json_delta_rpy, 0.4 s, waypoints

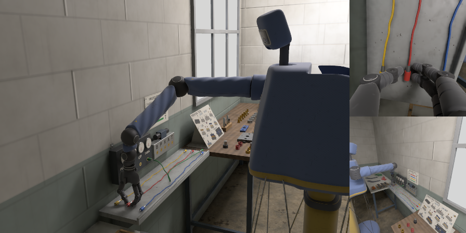R 777 193 24, 6 0 -100, -100 -6 -6, 20, tips 0 -22 177, 15 21 178, -15 20 178. Base. Camera -99 1441 841, 42 -88 -24, -91 -42 -4

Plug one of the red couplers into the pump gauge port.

{"arm": {"position": {"x": 0.6, "y": 3.2, "z": -3.0}, "rotation": {"roll": 0.1, "pitch": 2.9, "yaw": 0.0}, "grip": 0.08, "thumb": {"thumb_x": 0.0, "thumb_y": 5.5, "thumb_z": 0.0}, "index": {"index_x": 0.0, "index_y": -4.0, "index_z": 0.0}, "middle": {"middle_x": 0.0, "middle_y": -4.6, "middle_z": 0.0}}}
